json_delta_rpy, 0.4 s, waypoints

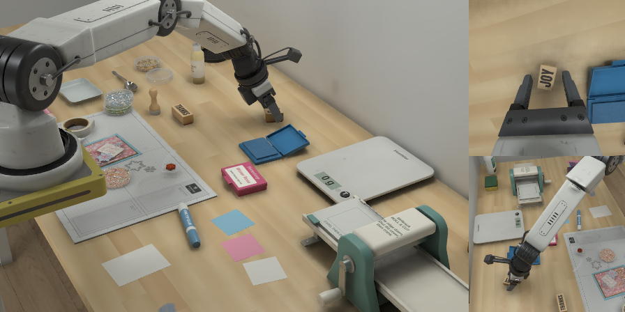R 699 331 26, 42 -5 -91, -12 -99 0, 49. Camera -78 -947 830, 40 75 -52, 87 -49 -3

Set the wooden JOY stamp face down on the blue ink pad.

{"arm": {"position": {"x": 1.9, "y": 0.2, "z": -4.1}}}
